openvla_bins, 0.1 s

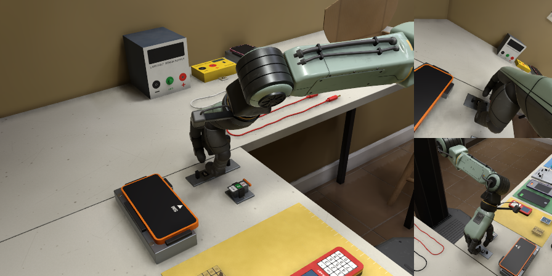R 0 56 754, -6 87 49, -41 -47 78, 7, tips 22 37 129, 24 75 131, 8 52 89, -13 48 80. Camera 461, -6 -85 -52

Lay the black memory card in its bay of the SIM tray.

131 126 127 127 127 130 16 128 128 128 128 128 128 128 128 128 128 128 128
